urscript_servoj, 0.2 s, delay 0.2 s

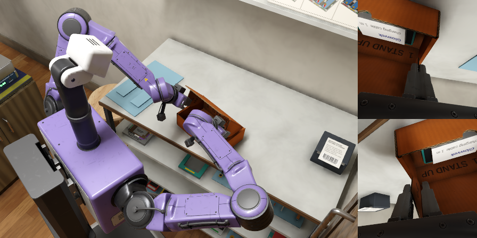R joints 122 49 67 132 -90 -85 116, 492 -130 128, 66 2 -75, 4 100 5, 20. L joints 156 11 41 126 -79 -50 124, 486 69 128, 66 2 -75, -10 99 -6, 2. Torso joints 664. Base. Camera -122 -623 1131, 40 49 -77, 77 -63 0
servoj([2.1365, 0.8590, 1.1764, 2.3031, -1.5668, -1.4895, 2.0245]) # right
rq_move(200) # right
servoj([2.7302, 0.1974, 0.7182, 2.2057, -1.3840, -0.8646, 2.1670]) # left
rq_move(249) # left
set_torso([0.664])
set_base([0.000, 0.000, 0.0000])

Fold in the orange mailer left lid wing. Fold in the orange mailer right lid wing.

servoj([2.1804, 1.0185, 1.2154, 2.3575, -1.4013, -1.4168, 1.9245]) # right
servoj([2.7245, 0.1968, 0.7167, 2.1993, -1.3814, -0.8642, 2.1631]) # left
rq_move(247) # left
set_base([0.000, 0.000, 0.0001])
